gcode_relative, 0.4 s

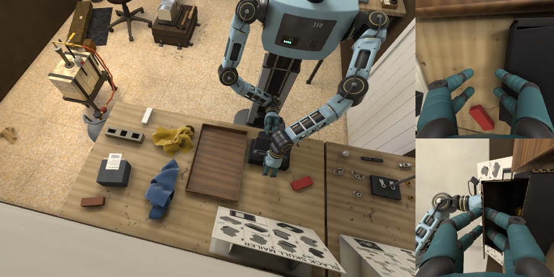R 412 -16 114, 98 2 18, 18 1 -98, 0, tips 19 -10 129, 19 4 129, -19 4 130, -19 -10 131. L 566 1 61, 18 1 -98, -98 -2 -18, 35, tips 19 24 130, 19 -26 131, -19 -27 131, -19 24 130. Base. Camera 969 -183 1054, -44 -12 -89, -24 97 -1

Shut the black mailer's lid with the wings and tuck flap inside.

T1 G91 G1 X4.1 Y-0.2 Z-5.0 A-0.1 B2.9 C0.2 S0.0
T2 G91 G1 X0.0 Y0.0 Z0.0 A0.0 B0.0 C0.0 S39.4
T2 M100 (thumb) 0.0 2.3 0.4
T2 M100 (ring) 0.0 2.3 0.8
